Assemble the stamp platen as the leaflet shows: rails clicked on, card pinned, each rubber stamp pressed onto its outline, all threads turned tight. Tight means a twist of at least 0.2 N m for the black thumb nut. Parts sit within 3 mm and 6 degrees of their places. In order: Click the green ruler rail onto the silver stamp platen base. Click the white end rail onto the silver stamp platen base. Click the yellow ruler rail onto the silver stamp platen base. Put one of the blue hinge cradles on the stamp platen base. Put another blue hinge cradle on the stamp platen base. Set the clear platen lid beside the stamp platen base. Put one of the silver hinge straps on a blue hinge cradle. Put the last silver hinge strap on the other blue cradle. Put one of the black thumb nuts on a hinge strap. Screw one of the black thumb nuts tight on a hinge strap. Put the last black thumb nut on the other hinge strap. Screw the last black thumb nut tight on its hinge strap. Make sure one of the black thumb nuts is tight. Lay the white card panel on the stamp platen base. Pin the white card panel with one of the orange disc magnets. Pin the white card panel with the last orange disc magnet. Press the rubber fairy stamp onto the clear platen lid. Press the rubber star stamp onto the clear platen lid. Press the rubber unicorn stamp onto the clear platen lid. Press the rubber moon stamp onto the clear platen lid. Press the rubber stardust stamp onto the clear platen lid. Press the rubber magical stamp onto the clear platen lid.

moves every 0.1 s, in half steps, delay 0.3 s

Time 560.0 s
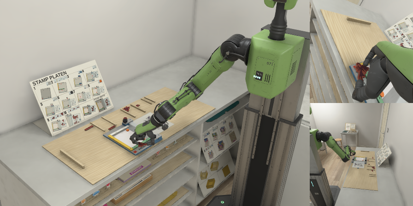C530 R487757605498600503401498514023t516520606i516573608m506544567r490542559e556713664

B500499437
B500499444
R499500498 B499499451
B499499457
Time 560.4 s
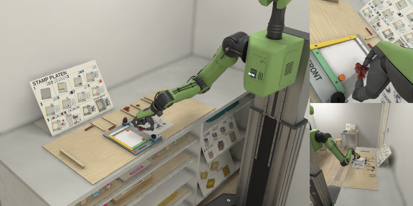C530 R489757637499600504406498535023t516520606i516573608m506544567r490542559e568713680

R500498500 B499499464
R500498500 B499499472
B499499480
B500499488
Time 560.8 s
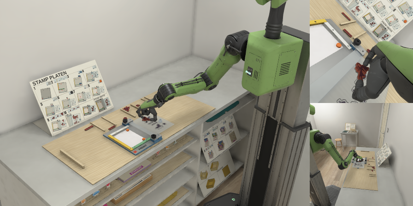C530 R493757657500600504412498548023t516520606i516573608m506544567r490542559e577713687

R499500498
hold
hold
hold
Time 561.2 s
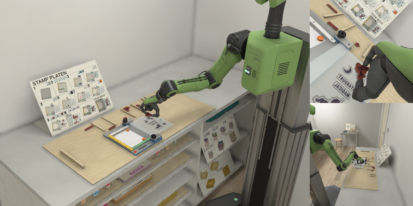C530 R496757664500600504415498553023t516520606i516573608m506544567r490542559e580713690

R504508507500504500500 B500500500
R506518513498508501500
R507522517498510499500
R506520515498510499500
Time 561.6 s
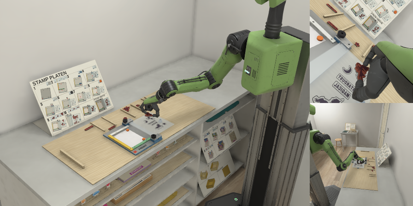C530 R496758664500600503415498553023t516520606i516573608m506544567r490542559e580713690

R506516513
R503510510500504500500
R502504506500504500500
hold
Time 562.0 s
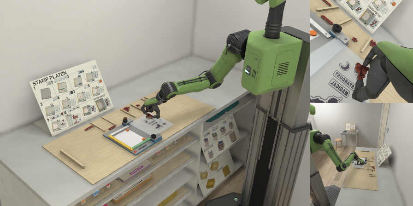C530 R497762667501600502419499559023t516520606i516573608m506544567r490542559e582713691

hold
R500504500
R500506500498500501500
R500508500
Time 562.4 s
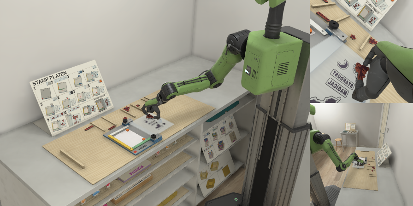C530 R498763668501600502420500560023t516520606i516573608m506544567r490542559e582713691

R500506500
R500506500
R500504500
hold
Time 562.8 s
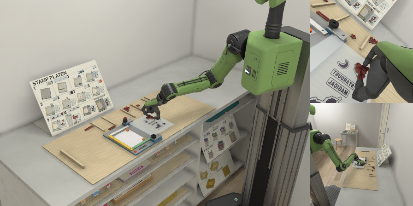C530 R498764669500600501420500560023t516520606i516573608m506544567r490542559e582713691

hold
Rt500501500i500498500
Rt499500500i500499500
Rt500498500i500502500
Rt499497500i500503500
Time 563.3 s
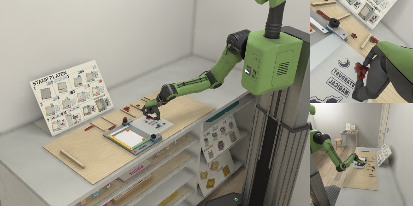C530 R498765669500600501420500560023t516520606i516573607m506544567r490542559e582713691

Rt499497500
Rt500498500
R500498500i499502500
R500494500
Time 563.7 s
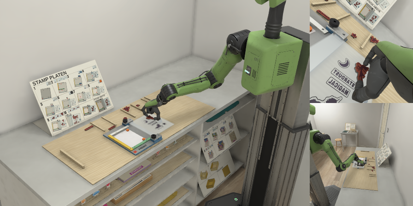C530 R498765669500600501420500560028t515517607i516576607m506544567r490542559e582713691

R499488498502500499500i500501500m500500502r500499502
R501480498504500499500m500499504r500499504
R499476498504500499500m500499505r500499505
R500476500504500499500m500500504
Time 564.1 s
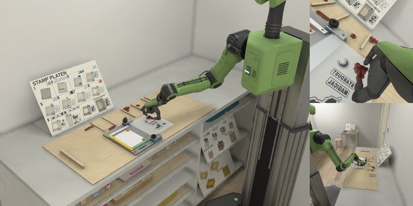C530 R498763669501600501420500560029t516517607i516577607m506544568r490542560e582713691

R500480500504500499500m500500503r500499502
hold
Rr500500501
hold
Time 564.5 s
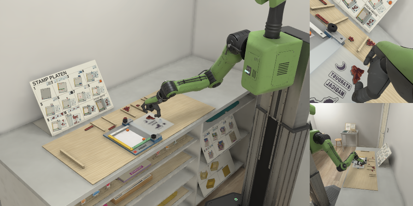C530 R498759669501600504420499560029t516517607i516577607m506544573r490540565e581712691

hold
R508504492496500501500
R519508484494500502500
R522510483492500502500
R522510483492500502500
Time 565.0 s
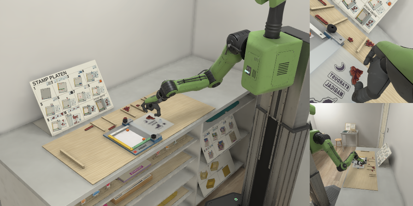C530 R498759668501600504420499560029t516517607i516577607m506543574r490540566e581712691

R514510490
R505510496498500501500
R499510498498500501500
R499508498498500501500
